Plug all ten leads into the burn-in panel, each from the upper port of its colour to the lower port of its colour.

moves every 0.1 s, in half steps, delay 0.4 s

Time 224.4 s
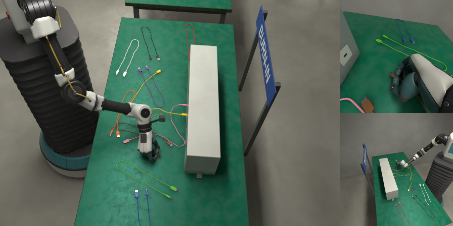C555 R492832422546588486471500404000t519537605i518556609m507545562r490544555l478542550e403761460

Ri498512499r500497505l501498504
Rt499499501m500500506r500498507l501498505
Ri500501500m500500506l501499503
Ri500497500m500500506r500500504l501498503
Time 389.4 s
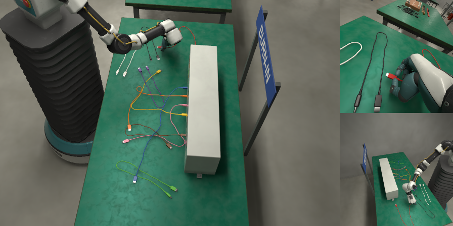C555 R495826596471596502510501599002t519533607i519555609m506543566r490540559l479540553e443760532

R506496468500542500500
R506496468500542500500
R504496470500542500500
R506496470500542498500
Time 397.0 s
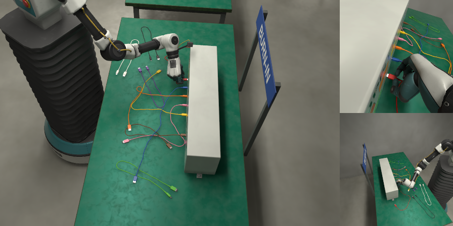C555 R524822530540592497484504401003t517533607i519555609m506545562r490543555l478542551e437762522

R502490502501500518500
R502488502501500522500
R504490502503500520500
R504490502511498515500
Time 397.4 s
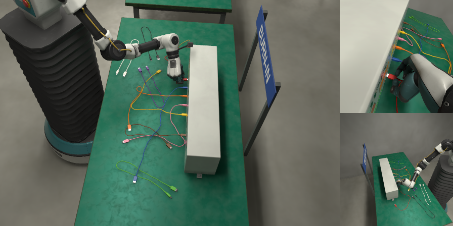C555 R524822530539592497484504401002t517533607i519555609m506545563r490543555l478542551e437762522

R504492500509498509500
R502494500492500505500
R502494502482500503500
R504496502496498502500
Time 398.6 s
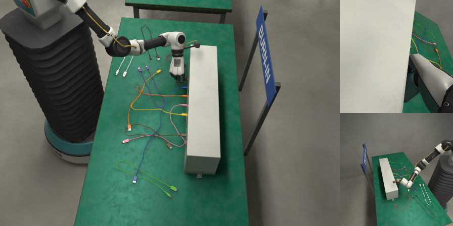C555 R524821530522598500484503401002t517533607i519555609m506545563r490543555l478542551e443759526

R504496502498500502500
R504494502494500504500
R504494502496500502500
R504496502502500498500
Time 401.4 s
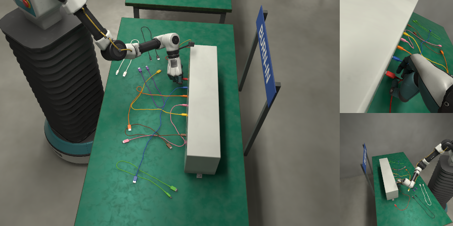C555 R522822530530595498494500400009t518530606i518564608m506543574r490541565l478540558e438762522

hold
R498498502500500504500
R500498502500500506500t500505500i501495500
hold
Ri500495500
Ri500495500
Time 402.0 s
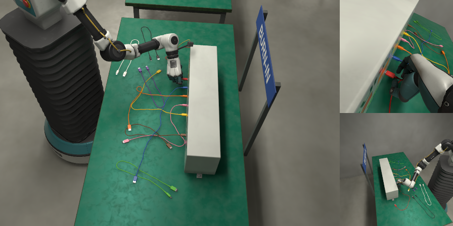C555 R522822530531595499495500400009t518530606i518564608m506543574r490540566l479539560e437762521

Ri500495500
Rt500501500i501495500
Rt500502500i501495500
Rt500503500i501495500
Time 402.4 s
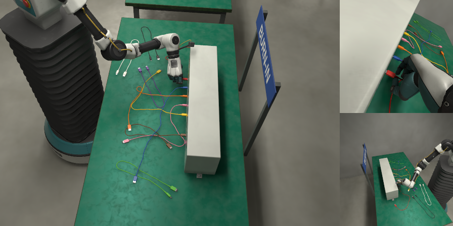C555 R522823530528596498495500400002t518535607i518559608m506544574r490540566l479539560e438762522

Rt500503498i500496498
Rt501513492i502487491m500500498r500501498l500501498
Rt503522485i505480484m500500497r500500497l501500497
R498496500t503519488i504483487m500500497r500500497l501501497
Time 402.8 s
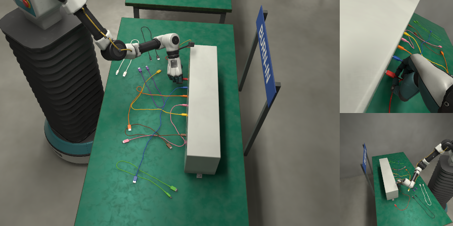C555 R522823530528596498495500400000t518536607i519554608m506544574r490540566l479539560e438762522

Rt502513493i503487492m500500497r500500497l501501497
Ri503487492m500500497r500500497
R500494502t501511495i503488493m500500497r500500497l500500498
R502490502500504504500i503488492m500500497r500500497l500500498
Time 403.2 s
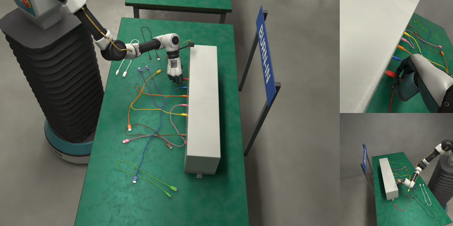C555 R522823530528596498495500400000t518538605i519552607m507544572r490540564l479539557e437762522

R506488502501508508500m500500497l500500498
R508492505500514502500t501513493i503486490m500500497r500501497l500501498
R508496507499516492500t502515491i504483488m500500497l500501498
R508500507497510482500t503518489i504481485
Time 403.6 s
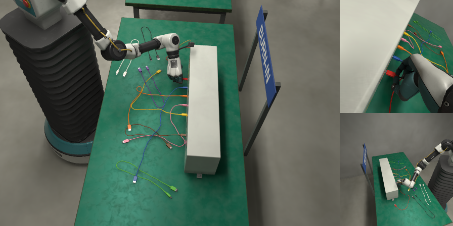C555 R522823530528596498494500400000t518539605i519553608m507544568r490540561l479540555e437762522

R508502503497502480500t504518489i505480484m500501498r499501499l500501499
R508500501499494486500t505522484i505479482
R508494499500492496500t506524481i506477479r500501499
R508490499502498506500t506525481r500501499
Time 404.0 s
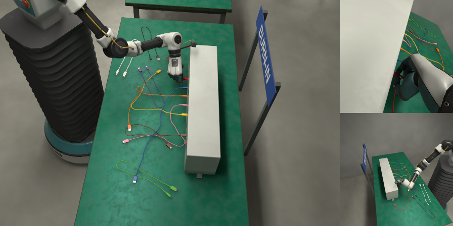C555 R522822531529596496485500401000t517541604i520550607m507544564r490541558l478541552e440761526

R508490501501504510500i506477478
R508492505500508504500t506525480r500501499
R506496504498508496500t506525480
Ri506476477
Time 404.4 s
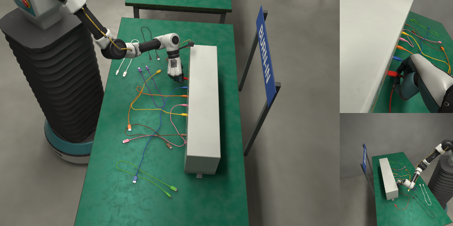C555 R524823531536593496488500401000t516541605i520549607m507545562r490542557l478542551e438763525

hold
R504492500500500498500
hold
hold
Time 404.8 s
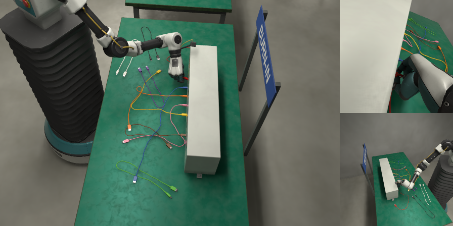C555 R524822531533594494483500401000t516542605i519550608m507545562r490543556l478542551e440762528

R502494502500496498500
R498494502500490498500
R494496500500488498500
R490496499500488498500
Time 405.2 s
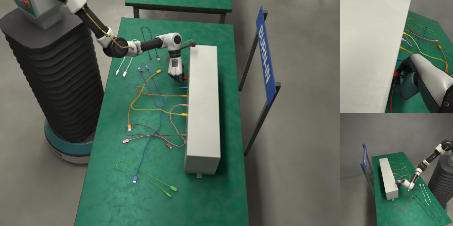C555 R524823531534594494483500401000t516542605i520550608m507545562r490543556l478542551e439762528

R490496499498488498500
R490496499498490498500
R492496501500494498500t506523482i506477479
Rt506525480i506476477
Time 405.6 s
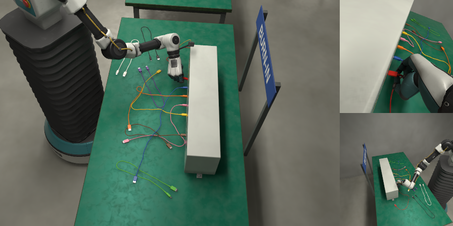C555 R524823531535593496489500401000t516542606i520550608m507545562r490543556l478542551e438763525

Rt505522483i505478481m500501499l500500499
Rt505519487i505481485m500501498r499501498l500501498
Rt502505498i501496497
Rt502503498i501497497m500499502r500500501l501499501
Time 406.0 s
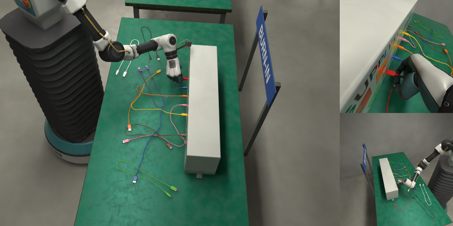C555 R522823531537593498495500400000t516542606i519550608m507545563r490543556l478542551e435763521

Rt502506497i501496496m500499505r500499504l501498503
R498494500t503512493i502489492m500499504
Rt503513492i502488491m500500501r500500501l500500501
Ri503485490m500500498r500501499
Rr500501498l500501499
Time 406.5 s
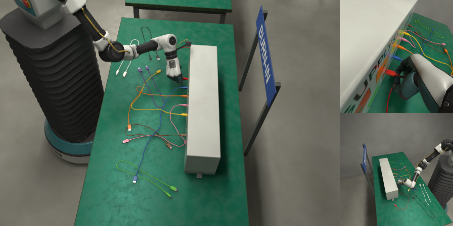C555 R522823531537593498495500400000t516541606i520551608m507545561r490543555l478543550e435763521

hold
hold
R498498500500500504500
R498500498499500508500t503509495i502493494
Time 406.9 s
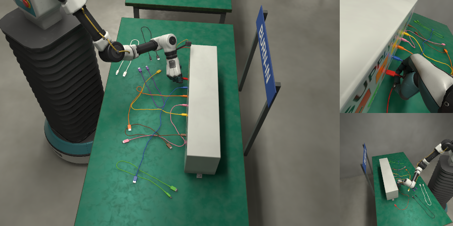C555 R522823531537593498495500400000t516542606i519550608m507545564r490543557l478541552e435763521

R500500498501500510500m500500501r500499501
R498500500501500508500t503508495l501499501
Rt503504497i501497496m500500502r500499502
R498498502500500502500t502495501i499506499m500500504r500499504l501498505
Rt502489502i499512500m499499509r500498507l501497505
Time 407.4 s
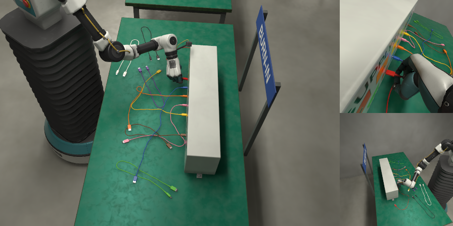C555 R522823530534594498495500400000t516542606i519550608m507545563r490543556l478542551e436763521

Rt501488503i498512501l500499506
Ri499508501r500499505
Rt500497499m500500502r500500502l500500502
Rt500499499r500500502
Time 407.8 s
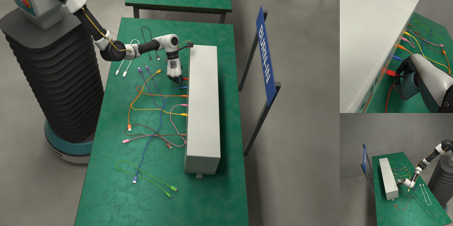C555 R522824530531595499495500400000t516541605i519552607m507544565r490542559l479541553e437762522

R498496500m500500501
R496490500
R496484500
hold
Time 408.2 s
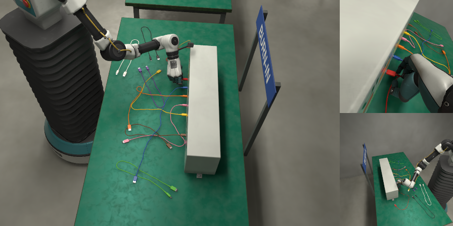C555 R522824530531595499495500400009t517530607i518564608m506543573r490540565l478539559e437762522

R498492502
hold
hold
hold
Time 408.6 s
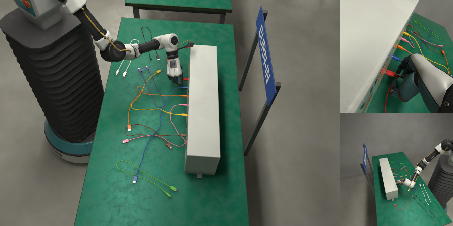C555 R522822530531595499495500400009t517530607i518564608m506543574r490540566l479539559e437762521

hold
Rt500505500i500495500
hold
Ri500495500
Ri501495500
Rt500501500i501495500
Rt500501500i501494500
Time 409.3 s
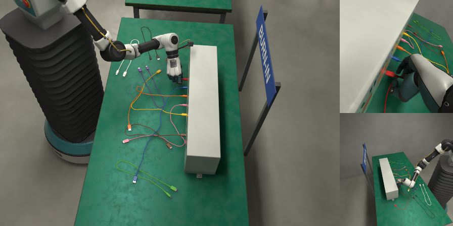C555 R522822530531595499495500400008t517531607i518563608m506543574r490540566l479539559e437762521

Rt500502500i500494500
Rt500503500i500495499
Rt500499500i500499499
Rt501510494i502489493m500500499r500500498l500501499
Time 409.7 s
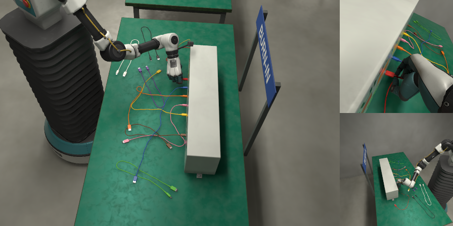C555 R522822530531595499495500400000t517535607i519557608m506543574r490540566l479539559e437762521

Rt503521486i505480485m500500497r500500497l501501498
Rt504527479i506475478l501500497
Rt504526480m500500497r500500497l501501497
Rm500500497r500500497
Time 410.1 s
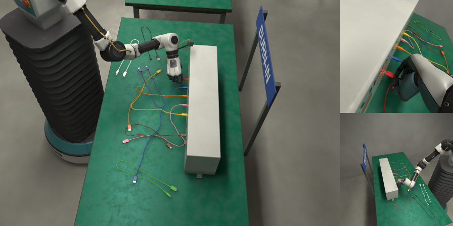C555 R522822530531595499495500400000t517536607i519554609m506543574r490540566l479539559e437762521

Rm500500497r500500497l500500498
Rt505525481i506476479m500500497r500500497l500500498
Rm500500497l500500498
Rt504526481m500500497r500501497l500501498
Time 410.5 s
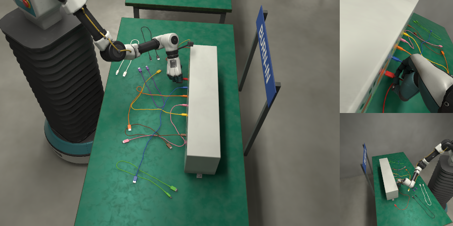C555 R522822530531595499495500400000t517538605i519551607m506543571r490540563l479539556e437762521

R500498502500500502500
R500498502500500504500m500500497r500501498l500501498
R502496502500502506500
R506492502499506510500
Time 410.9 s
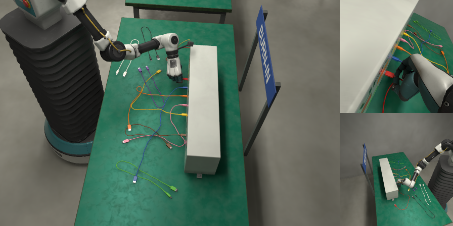C555 R522822530531595499494500400000t518539606i519551607m506543567r490540559l479540554e437762521

R508490505500510506500t505523483i506477481m500502499r499501499
R509492509500514498500t505520485i505479484m500501500
R509496509499512486500t504518488i504481487m500501501
R512498505497506478500t504516490i504484489m500500502r500501501l500500501
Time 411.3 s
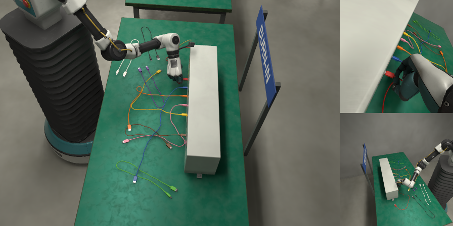C555 R522822530527596498493500400000t516539606i519552608m506543563r490541557l478541552e438762522

R510500501497498480500t503514492i503485490m500500503r500500502l501500502
R510496499499492490500
R512494501500494500500t504515491i504484489l501499501
R514490503501500508500t504516490i503484488
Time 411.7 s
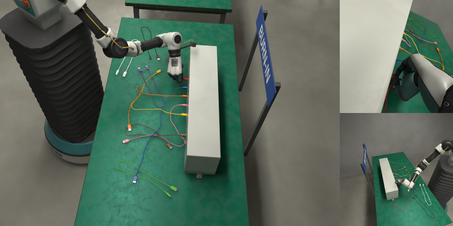C555 R522822531530595496485500401000t516539606i519551608m506545563r490542557l478541551e440761526

R514490505501506508500t505517489
R514492507500508500500i504483487
R514494507498506494500t505518489i504482487
R514494505498502494500
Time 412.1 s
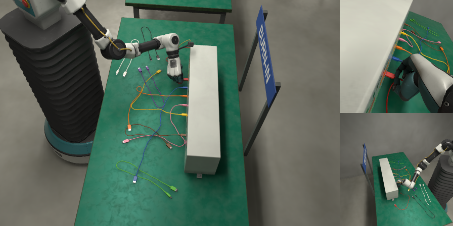C555 R523822530534594496487500401000t515539606i519551608m506545566r490542559l479541553e438762524

R514492505t505518488i504481486
Rt506519487i505481485
hold
R514492505500498498500t506520486i505480484m500500499
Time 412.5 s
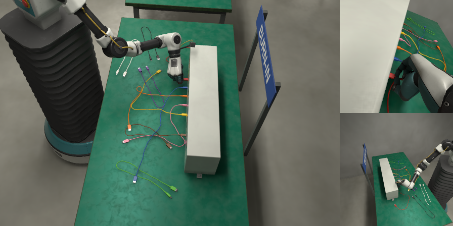C555 R523822530533594494482500402000t515539606i519552608m506545566r490542559l479540553e439762527

R506492502500492502500
R500492502502484506500
R494492500501482508500t506521485i505479483r500501499l500501499
R488494499502484506500t506522484i505478482
R488494501500490504500
Rt505523483i505478481m500500499r500500499
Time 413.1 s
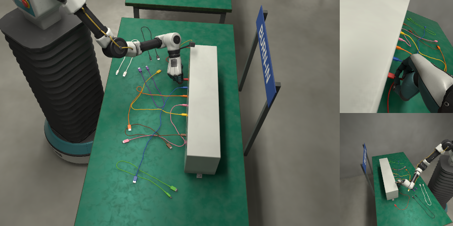C555 R523822530533594495484500401000t515539606i519552608m506545565r490542559l479540553e439762526

Rt505524482i506477480
hold
Rt505525481i506476479l500500499
Rt505522483i506479481l501500500
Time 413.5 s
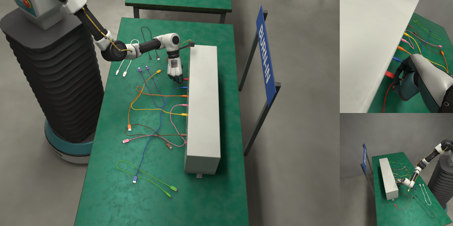C555 R522822530529596499494500400000t516539607i519551608m506545565r490542558l478541552e438762521

Rt503511493i502491491m500500502r500499502l500500501
Rt502497499i500507498m500499508r500498507l500499504
Rt501491500i498513499m500499506r500499505l501498507
Rt500489501i498514500m500500506l501498506
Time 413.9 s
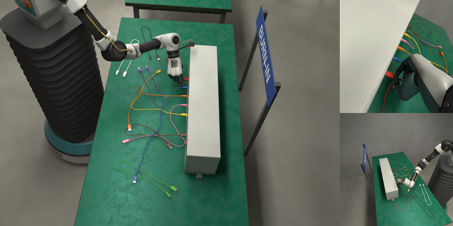C555 R522822530529596498494500400000t516539607i519551609m506545564r490542557l478541552e438762521

Ri498509501m500500504r500500502
Rt500497500i500502500m500500502r500500502
Ri500499500m500500502r500500502
R496490502t500499499i500501500r500500502
R490476501
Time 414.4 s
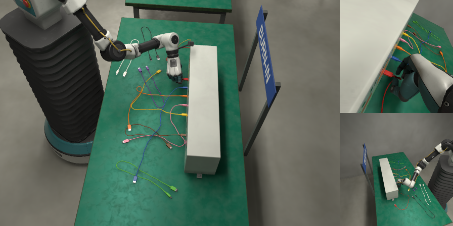C555 R521821530529596498495500400006t518532606i518562607m506544571r490541563l479539558e437762521

R474462502
R458456503
R443464512500492500500t499498500i499502500
R440476522500480498500
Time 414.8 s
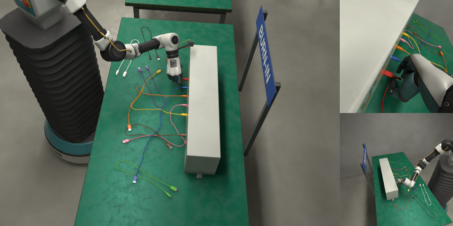C555 R521821530529596498495500400011t518529606i518565608m506544574r490540565l479539559e437762520

R442492532500470500500
R450502537500466500500
R457508539500466500500
R460510537500464500500
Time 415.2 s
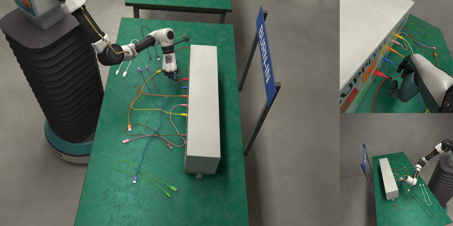C555 R514814531529596499496500400013t518527606i517567608m506544574r490540566l479539559e434760512

R462510538500464500500
R462508538500466500500
R466506534500470500500
R472504524500476500500
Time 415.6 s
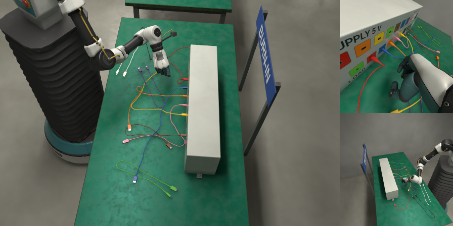C555 R504814537529595505516500401015t517526606i517569608m506544574r490540566l479539559e425763507

R483502517502486500500
R493500508500494500500
R498498504500498500500
hold
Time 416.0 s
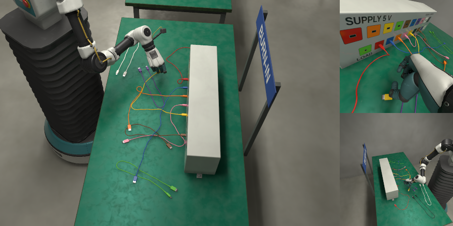C555 R496816545527596512541500409015t517526606i517569608m506544574r490540566l479539559e415766506

hold
R500498502
hold
B498503500
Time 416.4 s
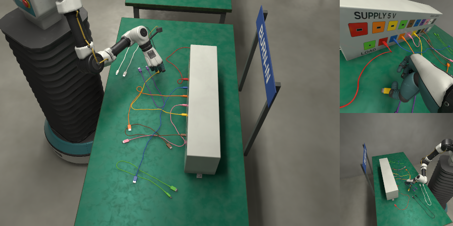C555 R493817547526596514547500412015t517526606i517569608m506544574r490540566l479539559e413766505

B492510498
B487518497
B485520497
B490514498
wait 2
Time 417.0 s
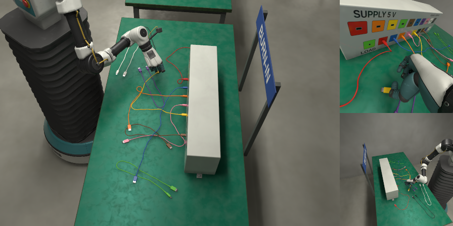C555 R492817547526596514547500412015t517526606i517569608m506544574r490540566l479539559e410766505

hold
hold
hold
hold
